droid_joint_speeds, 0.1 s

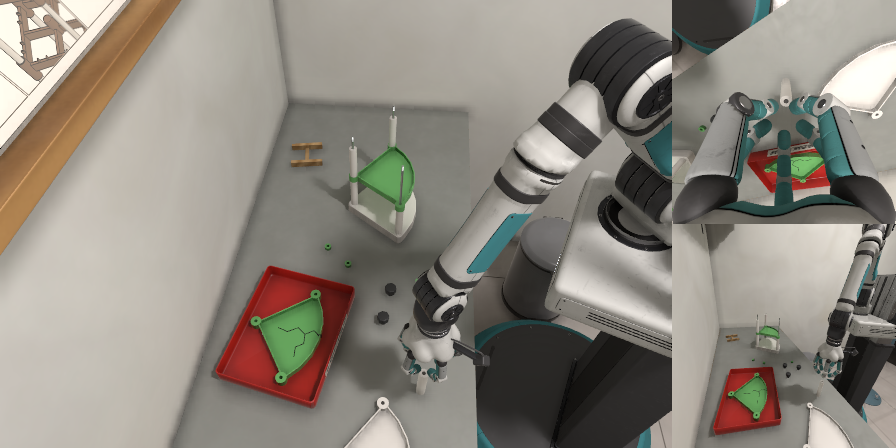R joints -52 32 122 -1 26 23, 327 341 152, 0 -1 -100, 87 50 0, 33, tips 0 -24 147, 23 -7 146, 14 20 146, -14 20 146, -23 -8 147. Torso joints 706. Base. Camera 233 787 1110, 34 -54 -77, -88 -48 -5

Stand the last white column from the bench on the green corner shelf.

[0.00, 0.00, 0.00, 0.00, 0.00, 0.00, 0.79, 0.000, 0.000, 0.000, 0.000, 0.000, 0.000, 0.000, 0.000, 0.000, 0.000, 0.000, 0.000, 0.000, 0.000, 0.000, 0.000, 0.000, 0.000, 0.00]
